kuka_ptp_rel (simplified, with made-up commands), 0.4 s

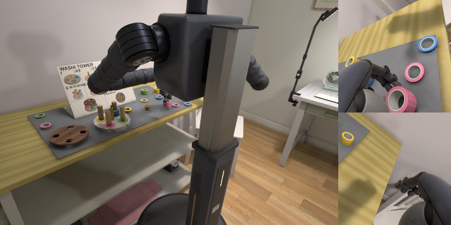R joints -22 44 50 126 62 -90 -3, 354 -480 210, 0 0 -100, 100 0 0, 96, tips 15 -12 123, 21 106 124, 4 106 125, -13 107 122, -28 104 102. L joints 54 8 -92 104 29 -64 45, 368 -155 56, 0 0 -100, -56 83 0, 41, tips 15 -18 124, 24 -74 125, 7 -74 125, -10 -40 61, -21 -40 55. Torso joints 765. Base. Camera -491 569 550, 67 -59 -45, -64 -77 4

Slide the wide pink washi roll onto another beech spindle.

R: PTP_REL {A1 -0.06, A2 -0.10, A3 0.02, A4 -0.04, A5 -0.02, A6 0.08, A7 -0.12}
L: PTP_REL {A1 8.79, A2 13.32, A3 -0.06, A4 12.38, A5 15.35, A6 5.91, A7 -14.13}
L: GRIP(26.2)
L: SET_ring({ring_x 0.0, ring_y -1.0, ring_z -1.5})
L: SET_little({little_x -0.3, little_y -1.2, little_z -1.2})
